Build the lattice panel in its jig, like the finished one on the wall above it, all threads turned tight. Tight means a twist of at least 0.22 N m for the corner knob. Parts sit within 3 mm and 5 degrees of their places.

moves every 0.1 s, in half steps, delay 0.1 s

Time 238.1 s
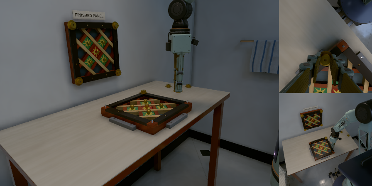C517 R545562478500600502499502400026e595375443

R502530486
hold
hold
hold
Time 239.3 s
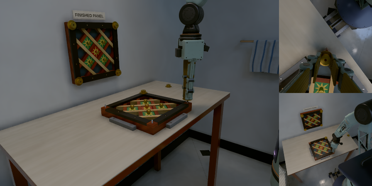C517 R554568467500600501505501400026e594375442

R499518502498500499500
R500518500
R500512500
hold
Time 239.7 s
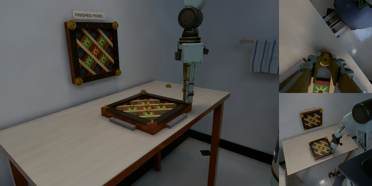C517 R554571467500600500505500400026e591377444

hold
R500502500500534500500
R500502500500568500500
R500502500500584500500
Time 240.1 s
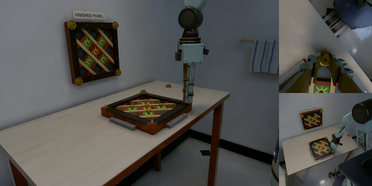C517 R554571467500600500503500400026e591377444

R500502500500584500500
R500502500500586500500
R500502500500586500500
R500502500500586500500
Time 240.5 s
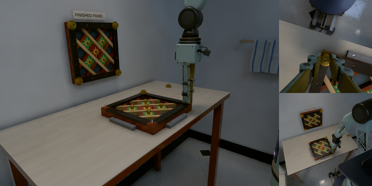C517 R554571467500600500439500420025e591377444

R500502500500584500500
R500502500500584500500
R500502500500586500500
R500502500500586500500
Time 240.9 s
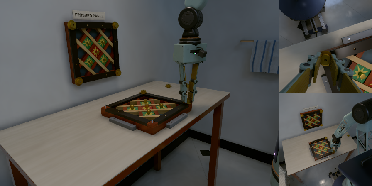C517 R554571467500600500405500470025e591377444

R500502500500586500500
R500502500500586500500
R500502500500586500500
R500502500500584500500
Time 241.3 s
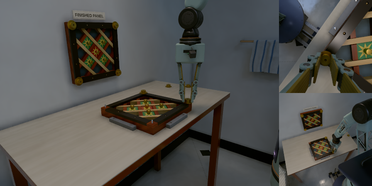C517 R554571467500600500405500531025e591377444

R500502500500584500500
R500502500500586500500
R500502500500586500500
R500502500500586500500
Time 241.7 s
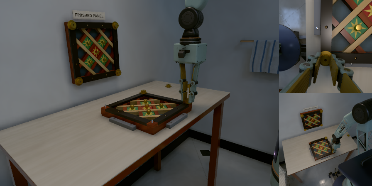C517 R554571467500600500440500580025e591377444

R500502500500584500500
R500502500500584500500
R500502500500582500500
R500502500500570500500
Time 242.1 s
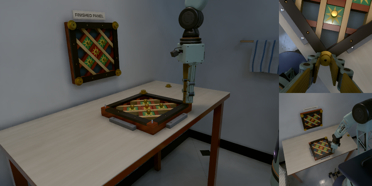C517 R554571467500600500497500600025e591377444

R500502500500552500500
R500502500500528500500
R500502500500510500511
hold
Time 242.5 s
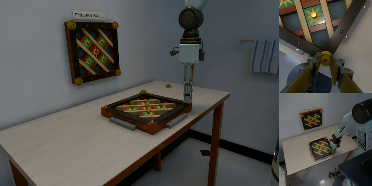C517 R554571467500600500535500594025e591377444

hold
hold
R500500500500498500500
R500500500500484500500
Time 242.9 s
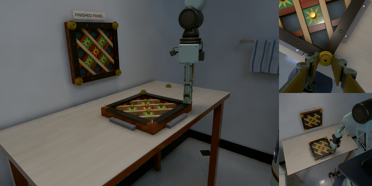C517 R554571467500600500536500593036e591377444

R500498500500466500500
R500498500500444500500
R500498500500426500500
R500500500500416500500
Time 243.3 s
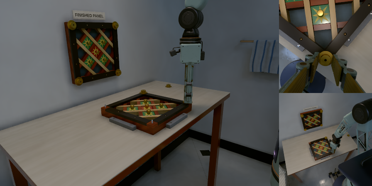C517 R554571467500600500513500599036e591377444

R500500500500414500500
R500500500500414500500
R500500500500416500500
R500500500500416500500
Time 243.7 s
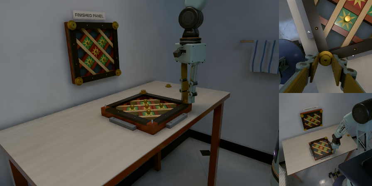C517 R554571467500600500453500588036e591377444

R500500500500416500500
R500500500500414500500
R500500500500414500500
R500500500500416500500
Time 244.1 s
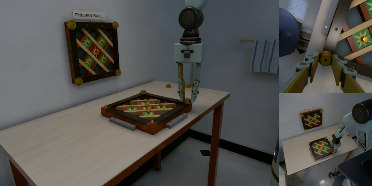C517 R554571467500600500410500544036e591377444

R500500500500416500500
R500500500500414500500
R500500500500414500500
R500500500500416500500
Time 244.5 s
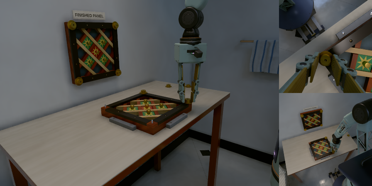C517 R554571467500600500401500484036e591377444

R500500500500416500500
R500500500500414500500
R500500500500414500500
R500500500500416500500
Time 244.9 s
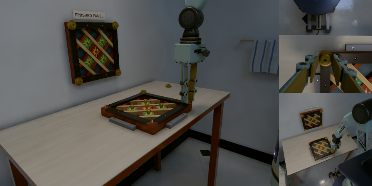C517 R554571467500600500429500429036e591377444

R500500500500416500500
R500500500500414500500
R500500500500414500500
R499500502500416500500
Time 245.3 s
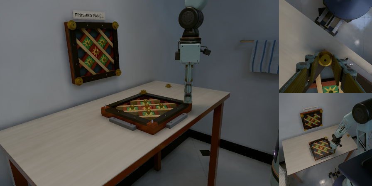C517 R554571467500600500484500401036e591377444

R499500502500416500500
R500500500502414501500
R500500500502414501500
R500500500500416500500
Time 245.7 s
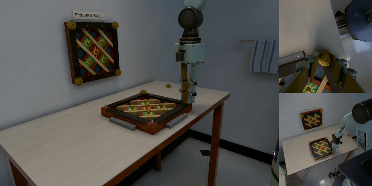C517 R554571467500600500545500411036e591377444

R500500500500416500500
R500500500500416500500
R500500500500414500500
R500500500500414500500
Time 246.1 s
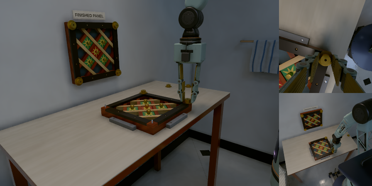C517 R554571467500600500585500447036e591377444

R501500498500414500500
R500500500500416500500
R500500500500426500500
R500500500500446500500
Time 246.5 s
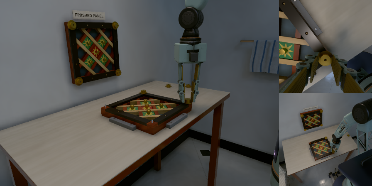C517 R554571467500600500599500514036e591377444

R500500500500466500464
hold
hold
hold
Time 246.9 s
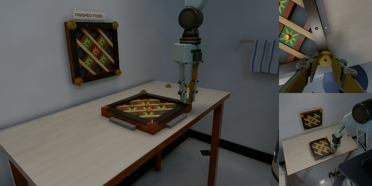C517 R554571467500600500591500541036e591377444

hold
hold
hold
hold
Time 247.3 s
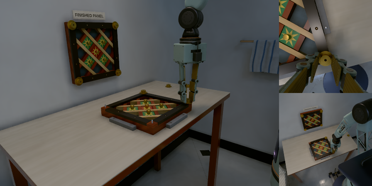C517 R554571467500600500591500541030e591377444

hold
hold
hold
hold
R500500500500532500500
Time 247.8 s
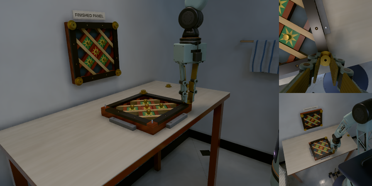C517 R554571467500600500591500541025e591377444

R500500500500566500500
R500500500500584500500
R500500500500584500500
R500500500500582500500
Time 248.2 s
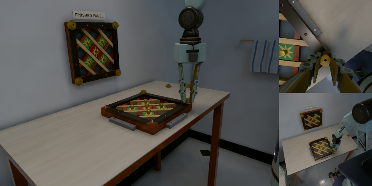C517 R554571467500600500600500503025e591377444

R500500500500582500500
R500500500500582500500
R500500500500584500500
R500500500500584500500
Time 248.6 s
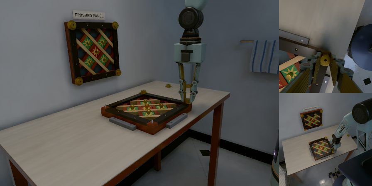C517 R554571467500600500580500440025e591377444

R500500500500582500500
R500500500500582500500
R500500500500582500500
R500500500500584500500
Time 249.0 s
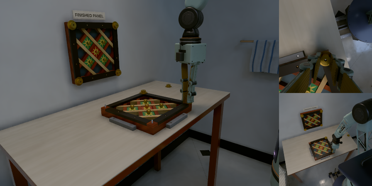C517 R554571467500600500539500408025e591377444

R500500500500584500500
R500500500500582500500
R500500500500582500500
R500500500500584500500
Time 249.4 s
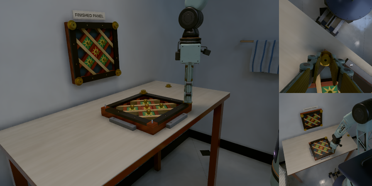C517 R554571467500600500479500402025e591377444

R500500500500584500500
R500500500500582500500
R500500500500582500500
R500500500500582500500
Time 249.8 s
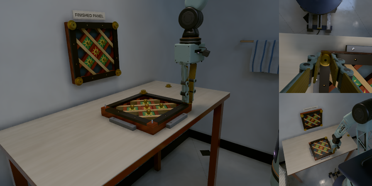C517 R554571467500600500422500437025e591377444

R500500500500584500500
R500500500500584500500
R500500500500582500500
R500500500500582500500
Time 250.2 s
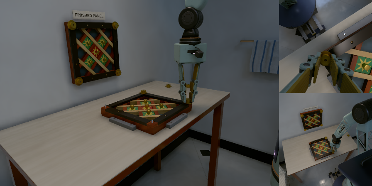C517 R554571467500600500400500493025e591377444

R500500500500582500500
R500500500500582500500
R500500500500584500500
R500500500500584500500
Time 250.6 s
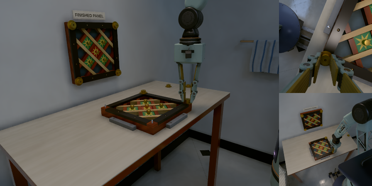C517 R554571467500600500414500551025e591377444

R500500500500582500500
R500500500500582500500
R500500500500584500500
R500500500500582500500
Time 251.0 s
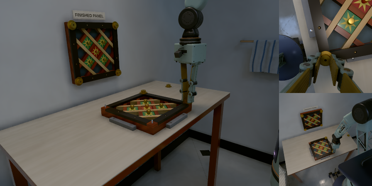C517 R554571467500600500459500591025e591377444

R500500500500582500500
R500500500500582500500
R500500500500570500500
R500500500500554500500
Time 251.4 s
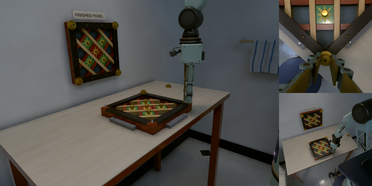C517 R554571467500600500510500599025e591377444

R500500500500532500500
R500500500500512500511
hold
hold
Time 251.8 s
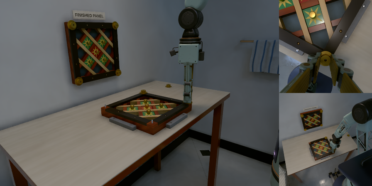C517 R554571467500600500536500593027e591377444

hold
hold
R500500500500488500500
R500500500500472500500
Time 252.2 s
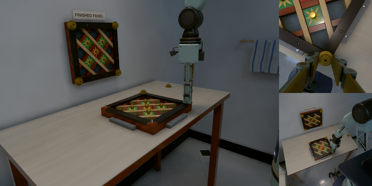C517 R554571467500600500535500594036e591377444

R500500500500448500500
R500500500500428500500
R500500500500416500500
R500500500500414500500
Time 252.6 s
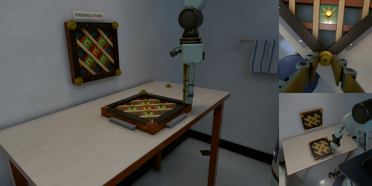C517 R554571467500600500494500600036e591377444

R500500500500414500500
R500500500500414500500
R500500500500416500500
R500500500500416500500
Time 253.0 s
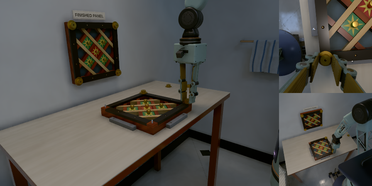C517 R554571467500600500436500577036e591377444

R500500500500416500500
R500500500500414500500
R500500500500414500500
R500500500500414500500
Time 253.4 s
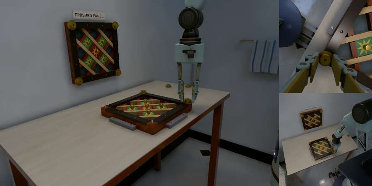C517 R554571467500600500403500525036e591377444

R500500500500416500500
R500500500500416500500
R500500500500416500500
R500500500500414500500
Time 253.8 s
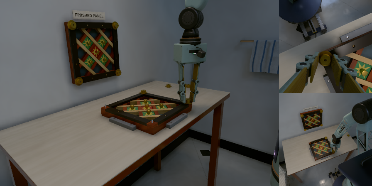C517 R554571467500600500404500472036e591377444

R500500500500414500500
R500500500500416500500
R500500500501416498500
R500500500501414498500
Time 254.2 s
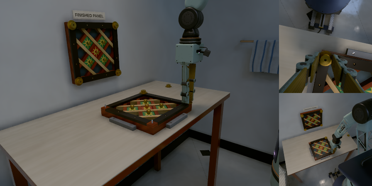C517 R554571467500600500439500421036e591377444

R500500500500414500500
R500500500500416500500
R500500500500416500500
R500500500500414500500
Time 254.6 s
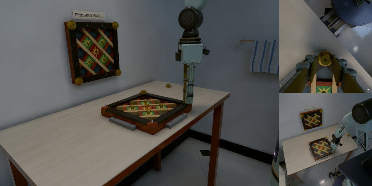C517 R554571467500600500496500400036e591377444

R500500500500414500500
R500500500500416500500
R500500500500416500500
R500500500500416500500
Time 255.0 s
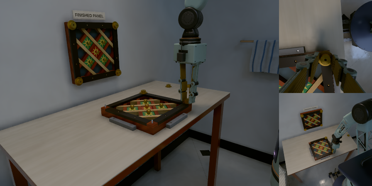C517 R554571467500600500556500417036e591377444

R500500500500414500500
R500500500500414500500
R500500500500416500500
R500500500500416500500
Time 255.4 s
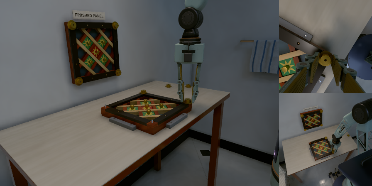C517 R554571467500600500594500465036e591377444

R500500500500414500500
R500500500500420500500
R500500500500440500500
R500500500500464500464
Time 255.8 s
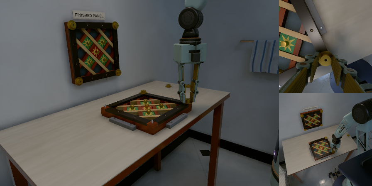C517 R554571467500600500597500525036e591377444

R500500500500484500500
hold
hold
hold
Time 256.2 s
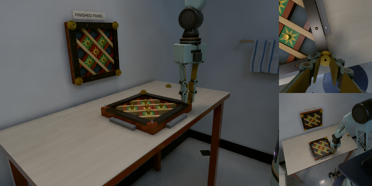C517 R554571467500600500591500541025e591377444

hold
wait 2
R500500500500534500500
R500500500500568500500
R500500500500582500500
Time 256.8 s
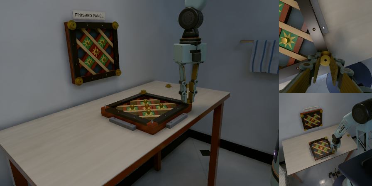C517 R554571467500600500597500526025e591377444

R500500500500582500500
R500500500500582500500
R500500500500582500500
R500500500500584500500
